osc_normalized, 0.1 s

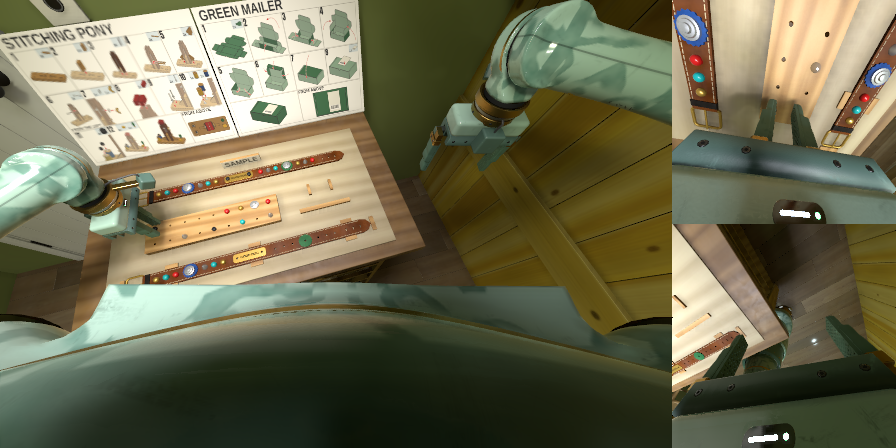R 409 -240 1028, -1 0 -100, 0 -100 0, 110. L 318 442 901, -1 -1 -100, -96 -27 1, 22. Base. Camera 110 0 1398, 40 0 -92, 0 -100 0

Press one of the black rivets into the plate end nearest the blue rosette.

[0.000, 0.000, 0.000, 0.000, 0.000, 0.000, -1.00, 0.008, 0.016, -0.005, 0.000, 0.000, 0.000, 0.60, 0.000, 0.000, 0.000]
